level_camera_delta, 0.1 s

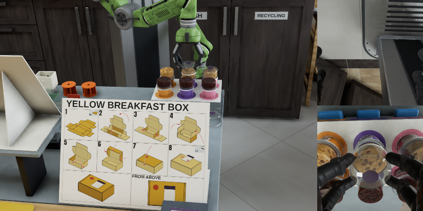R 80 674 1489, -2 99 -13, 99 0 -16, 41, tips 19 -28 146, 18 29 146, -18 29 146, -18 -28 146. L 136 1006 1927, -14 97 21, -83 0 -56, 126, tips 18 74 147, 18 -74 147, -18 -74 147, -18 74 147. Base. Camera 1604, -3 50 87, 100 5 0

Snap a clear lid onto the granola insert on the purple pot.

R500516500500500500485t499516495i500476493m500476493r500524493 L500500500 B500500500
